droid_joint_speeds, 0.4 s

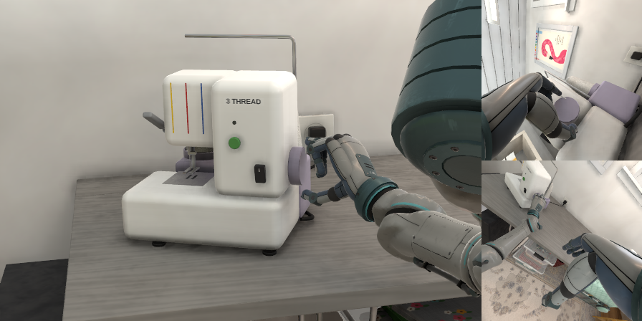R joints 152 5 52 102 -41 -38 47, 469 135 294, 0 0 -100, 78 62 0, 93, tips 15 -10 122, 21 103 119, 4 105 123, -13 105 119, -28 101 98. L joints 46 -6 -120 54 7 -42 127, 651 593 121, 21 94 -26, -44 -15 -88, 41, tips 15 -6 122, 15 -89 122, 6 -36 85, -8 -30 76, -18 -31 68. Torso joints 733. Camera -373 117 435, 83 49 -26, 50 -87 -3

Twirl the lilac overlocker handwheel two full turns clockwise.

[0.00, 0.00, 0.00, 0.00, 0.00, 0.00, 0.00, 0.00, 0.000, 0.000, 0.000, 0.000, 0.000, 0.000, 0.000, 0.000, 0.000, 0.000, 0.000, 0.000, 0.000, 0.000, 0.000, -0.01, 0.05, 0.00, -0.02, -0.01, 0.03, 0.02, 0.56, 0.000, 0.000, 0.000, 0.000, 0.000, 0.000, 0.000, 0.000, 0.000, 0.000, 0.000, 0.004, 0.001, -0.001, 0.004, 0.000]
